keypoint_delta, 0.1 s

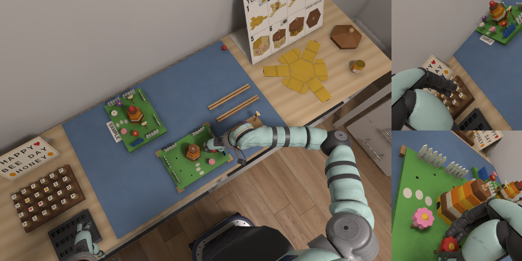R 70 1034 271, 1 100 1, -99 1 11, 19, tips 12 22 105, 20 52 105, 6 54 105. L -293 847 -46, 0 100 0, 53 0 -85, 81, tips 13 10 103, 18 -89 104, 3 -89 105. Base. Camera 1098, 0 95 32, 100 0 0

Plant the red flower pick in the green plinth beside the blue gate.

R500500500485500501515500498t500504499i500498500m499497499 L500500500
